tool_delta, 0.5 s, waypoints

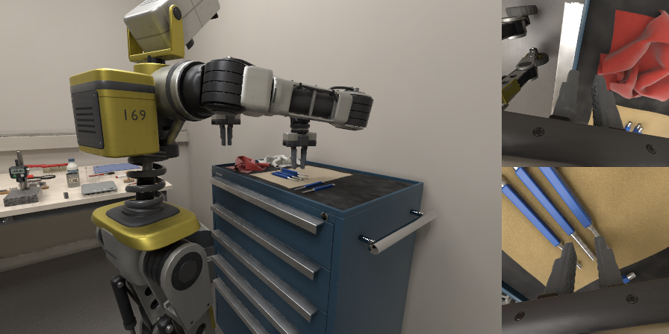R 175 169 860, 0 100 0, 98 0 20, 22. L -100 97 983, 0 100 0, 83 0 56, 16. Base. Camera 614, 0 20 98, 100 0 0

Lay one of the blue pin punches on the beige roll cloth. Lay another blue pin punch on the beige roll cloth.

R425510500500499570500 L500500500 B500500500
